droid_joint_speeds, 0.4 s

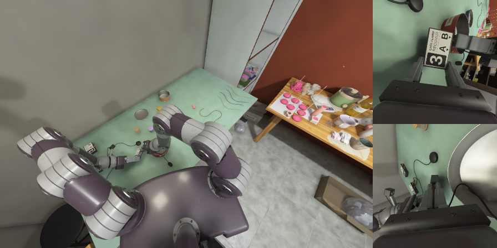R joints -38 40 47 85 149 40 85, 392 168 79, 30 66 -68, -11 -69 -72, 8. L joints 39 62 17 103 63 47 64, 346 232 50, 13 -74 -66, -30 -67 68, 54. Torso joints 876. Base. Camera 12 -16 842, 54 -15 -83, -26 -97 0

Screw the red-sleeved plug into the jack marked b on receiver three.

[0.01, 0.10, -0.16, 0.13, 0.01, 0.08, 1.54, 1.00, 0.00, 0.00, 0.00, 0.00, 0.00, 0.00, 0.00, 0.53, 0.000, 0.000, 0.000, 0.000]
